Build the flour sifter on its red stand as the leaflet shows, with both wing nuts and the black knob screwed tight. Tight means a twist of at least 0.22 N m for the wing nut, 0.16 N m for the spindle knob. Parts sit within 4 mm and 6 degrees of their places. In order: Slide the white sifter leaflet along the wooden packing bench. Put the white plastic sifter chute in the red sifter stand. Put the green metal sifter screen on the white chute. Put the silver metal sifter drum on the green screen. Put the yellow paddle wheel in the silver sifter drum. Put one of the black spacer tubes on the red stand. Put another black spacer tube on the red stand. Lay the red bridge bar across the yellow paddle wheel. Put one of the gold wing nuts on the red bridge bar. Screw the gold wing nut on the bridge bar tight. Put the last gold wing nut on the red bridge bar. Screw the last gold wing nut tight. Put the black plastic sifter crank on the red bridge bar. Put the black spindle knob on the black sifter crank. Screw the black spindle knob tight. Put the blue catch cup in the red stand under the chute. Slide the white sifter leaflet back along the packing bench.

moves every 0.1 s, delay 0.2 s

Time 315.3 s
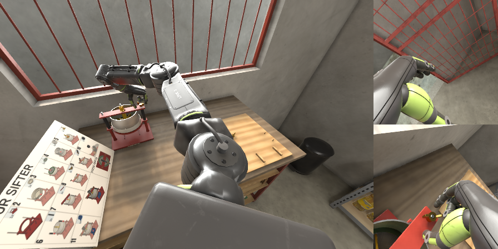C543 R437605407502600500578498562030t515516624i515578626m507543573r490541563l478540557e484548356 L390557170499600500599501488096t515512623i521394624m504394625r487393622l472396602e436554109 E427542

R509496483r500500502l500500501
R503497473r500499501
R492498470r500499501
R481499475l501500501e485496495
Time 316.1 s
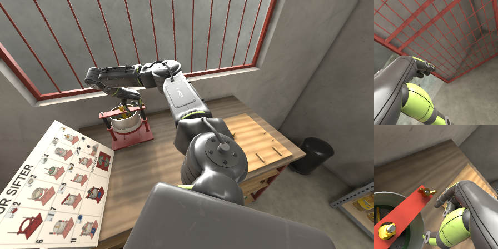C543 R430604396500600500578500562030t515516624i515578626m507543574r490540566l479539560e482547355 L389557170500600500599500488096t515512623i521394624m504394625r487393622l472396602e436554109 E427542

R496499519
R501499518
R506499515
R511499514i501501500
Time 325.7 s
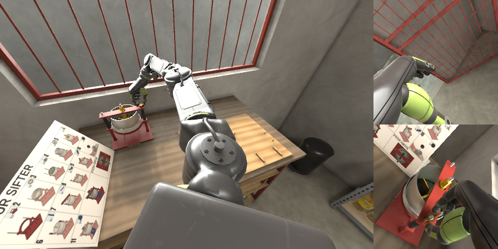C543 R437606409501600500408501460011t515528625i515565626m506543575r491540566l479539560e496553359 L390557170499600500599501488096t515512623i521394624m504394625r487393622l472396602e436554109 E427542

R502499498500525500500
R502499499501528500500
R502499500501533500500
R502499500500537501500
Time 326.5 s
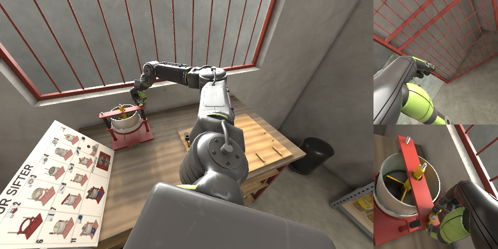C543 R437606408501600500412501548012t513528625i515566625m506544575r491540566l479539560e523554359 L389557170500600500599500488096t515512623i521394624m504394625r487393622l472396602e436554109 E427542

R502498500500541500500
R502498500500542500500t503501500
R502499500501544500500i499498500
R501499500501545500500t505502500e467484501
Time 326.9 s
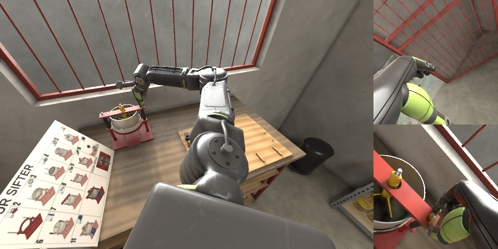C543 R437606408500600499453501589012t513528625i516566625m506544575r491540566l479539560e520553360 L389557170500600500599500488096t515512623i521394624m504394625r487393622l472396602e436554109 E427542

R501498500501543500500t506502499
R501498500501540500500
R500499499500534500500t508503499i498498499
R500498499500527500500t511504499e470493496
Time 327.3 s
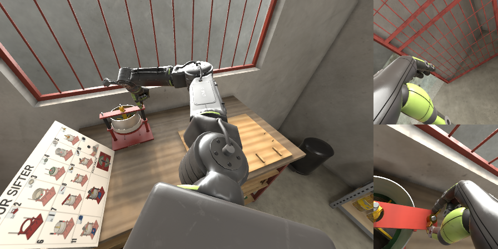C543 R437607408500600500507500600013t510526624i516565626m506544575r491540566l479539560e510549360 L390558170499600500599501488096t515512623i521394624m504394625r487393622l472396602e436554109 E427542

R501498499500516500500t513505500
Rt512505500i499498499
Rt509512498i500490497m500500497r500500498l500501498
Rt509521495i502482494r500500497l501500497
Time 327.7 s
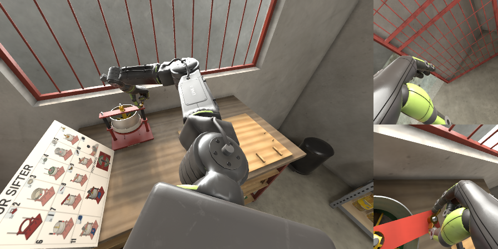C543 R436606408500600500537500593013t507526624i516564625m506544575r491540566l479539560e500546359 L390557170499600500599501489096t515512623i521394624m504394625r487393622l472396602e436554109 E427542

R501498498500497499500t510525493i503478492m500500497l501501497
R502498498500480499500m500500497r500500497l501501497
R502497497499463500500t510517495i501483493l500500498
R503498498499457501500t508510497i500492497m500500499r499500500l501500500
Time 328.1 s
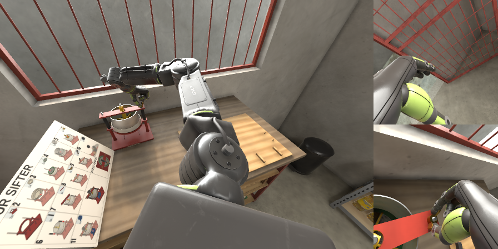C543 R437606408501600500525499597002t508533622i518558624m506544571r491540563l479540556e503547359 L390557170499600500599501488096t515512623i521394624m504394625r487393622l472396602e436554109 E427542

R503497499500458501500t504500500i499502500m500500502r500500502l500500502
R502495499500463500500t502494501i499508501r500501504l500499503
R500491499500471500500t501493501i499508501m500500502l500500502
R499487499500484501500t500493501i499507501m500500502r500500502l500500502
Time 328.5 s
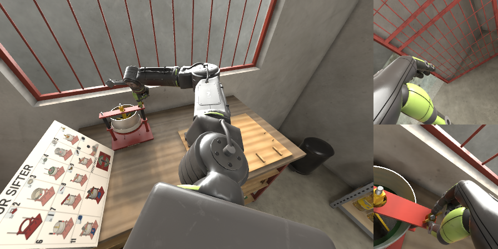C543 R437606408501600500466500594007t515531623i516563624m506544572r490540564l479539557e518551360 L389557170499600500599501488096t515512623i521394624m504394625r487393622l472396602e436554109 E427542

R500484499t500497501i499503501m500500502
R501484499i499500500
R501487499i500499500
R501492499
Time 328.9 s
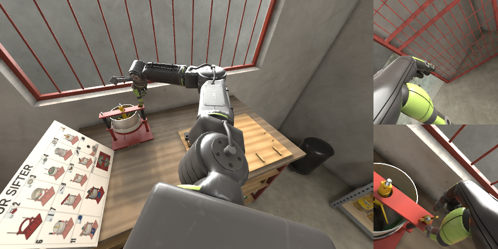C543 R437600408500600500453500589016t515525625i515569626m506544574r491540566l479539559e521552359 L389557170500600500599500488096t515512623i521394624m504394625r487393622l472396602e436554109 E427542

hold
hold
hold
hold
R499496497501498500500t500501500i500499500
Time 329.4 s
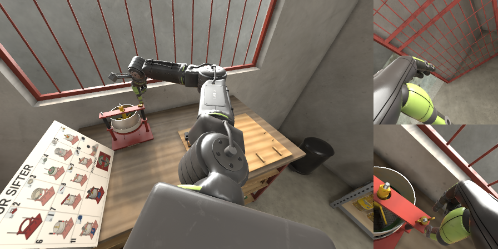C543 R437598408500600500454500589016t515525625i515568625m506544574r491540566l479539559e521552359 L389557170499600500599501488096t515512623i521394624m504394625r487393622l472396602e436554109 E427542

R497493495501494500500
R490489488500484500500
R483487481499474500500
R480488478500472500500
R482491480500474500500e495494499
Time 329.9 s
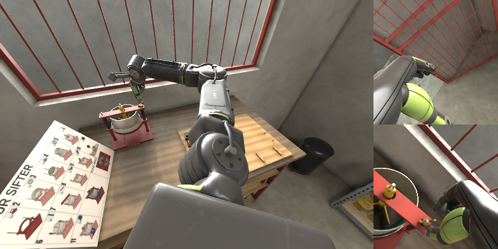C543 R434596405500600500440500580015t515526625i515568625m506544574r491540566l479539559e520551359 L389557170499600500599501488096t515512623i521394624m504394625r487393622l472396602e436554109 E427542

R482494480500473500500e493493500
R481495479500471500500
R480498477500470500500
R479498476499469500500
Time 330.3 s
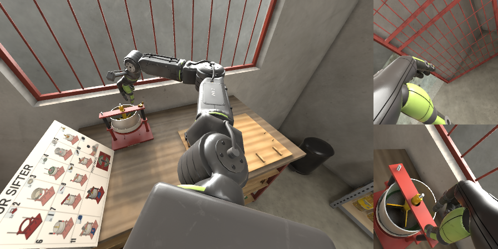C543 R426592398500600501415500553015t515526625i515568625m506544574r491540566l479539559e518549360 L389557170499600500599501488096t515512623i521394624m504394625r487393622l472396602e435554109 E427542

R478498476499467500500
R479499477500468501500
R486500484500478501500
R494501492500489500500
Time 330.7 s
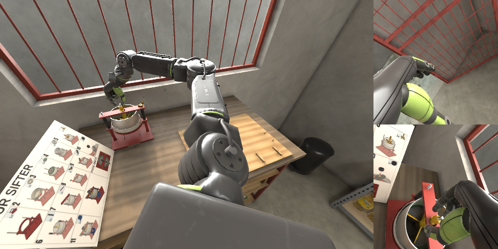C543 R415592387501600500400501503015t515526625i515568625m506544574r491540566l479539559e507547360 L389557170499600500599501488096t515512623i521394624m504394625r487393622l472396602e436554109 E427542

hold
hold
hold
R501499499
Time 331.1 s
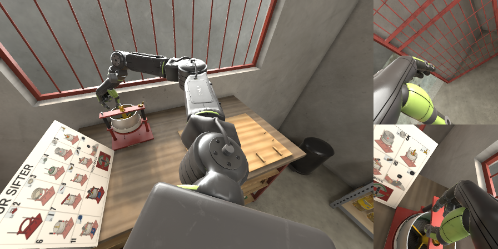C543 R412593384500600500401501488015t515526625i515568625m506544574r491540566l479539559e504547360 L390557170499600500599501488096t515512623i521394624m504394625r487393622l472396602e436554109 E427542

hold
B500500495
B500500486
B500500475
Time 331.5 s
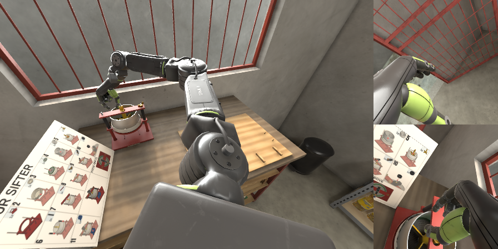C543 R412593384500600500401500488015t515526625i515568625m506544574r491540566l479539559e504547360 L389557170499600500599501488096t515512623i521394624m504394625r487393622l472396602e436554109 E427542

B499500465
B499500455
B499499447
B499499439
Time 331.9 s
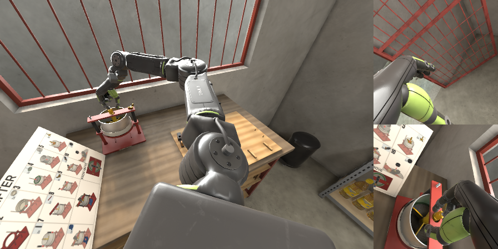C543 R412593384501600501401501488015t515526625i515568625m506544574r491540566l479539559e505547360 L390557170499600500599501488096t515512623i521394624m504394625r487393622l472396602e436554109 E427542

B499500432
B499500427
B499500423
B499500421
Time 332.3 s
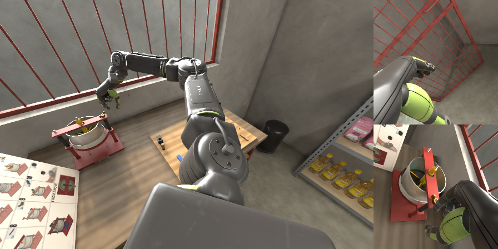C543 R412593384500600500401500488015t515526625i515568625m506544574r491540566l479539559e504547360 L390557170500600500599500488096t515512623i521394624m504394625r487393622l472396602e436554109 E427542

B499499420
B498499420
B498500422
B499500424
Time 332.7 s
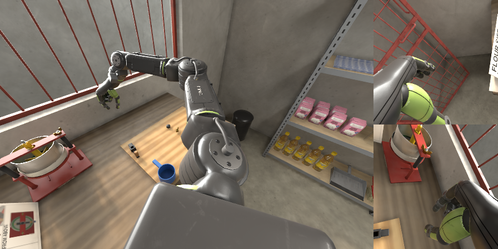C543 R412593384500600500401500488015t515526625i515568625m506544574r491540566l479539559e505547360 L390557170500600500599500488096t515512623i521394624m504394625r487393622l472396602e436554109 E427542

B499500428
B499499435
B499499442
B499500449
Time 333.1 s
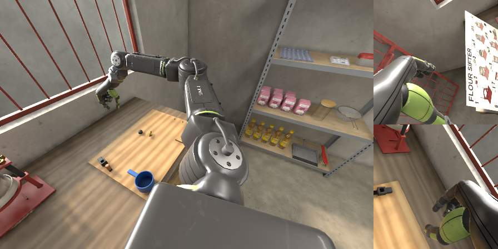C543 R412593384500600500401500488015t515526625i515568625m506544574r491540566l479539559e504547360 L389557170500600500599500488096t515512623i521394624m504394625r487393622l472396602e436554109 E427542

B499500457
B500500468
B500500478
B500500488
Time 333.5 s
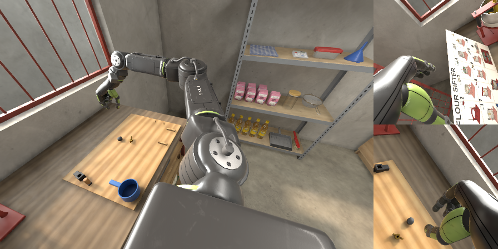C543 R412593384500600500401500488015t515526625i515568625m506544574r491540566l479539559e503547359 L389557170500600500599500488096t515512623i521394624m504394625r487393622l472396602e437554108 E427542

hold
hold
hold
hold
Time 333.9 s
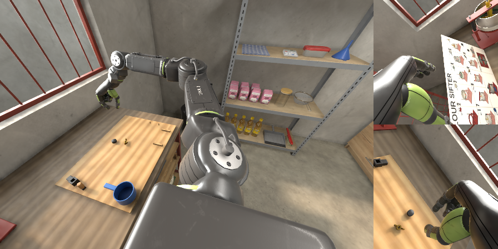C543 R412593384500600500401500488015t515526625i515568625m506544574r491540566l479539559e504547360 L389557170499600500599500488096t515512623i521394624m504394625r487393622l472396602e436554109 E427542

E508500
E530500
E562500
E596500
E622500
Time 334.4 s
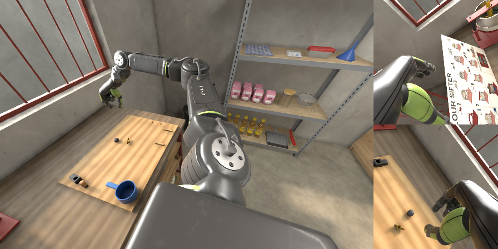C543 R423593389500600500400500495015t515526625i515568625m506544574r491540566l479539559e513547359 L386557177499600500598501482096t515512623i521394624m504394625r487393622l472396602e428554113 E430542

E635500
E632500
E615500
E585500
